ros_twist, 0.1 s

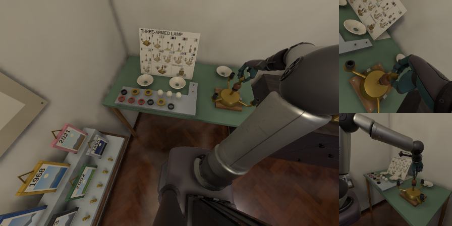R 538 -171 979, 1 0 -100, 91 42 0, 16, tips 15 32 123, 23 63 124, 5 62 124, -10 41 58, -21 40 53. Base. Camera 7 162 1427, 49 7 -87, 14 -99 0

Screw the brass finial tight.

twist: {linear: {x: 0.000, y: 0.000, z: 0.000}, angular: {x: 0.00, y: 0.00, z: -1.01}}
gripper: {position: 0.001}
thumb: {thumb_x: 0.000, thumb_y: 0.000, thumb_z: 0.000}
index: {index_x: 0.000, index_y: 0.000, index_z: 0.000}
middle: {middle_x: 0.000, middle_y: 0.000, middle_z: 0.000}
ring: {ring_x: 0.000, ring_y: 0.000, ring_z: 0.000}
little: {little_x: 0.000, little_y: 0.000, little_z: 0.000}
cmd_vel: {linear: {x: 0.000, y: 0.000}, angular: {z: 0.00}}
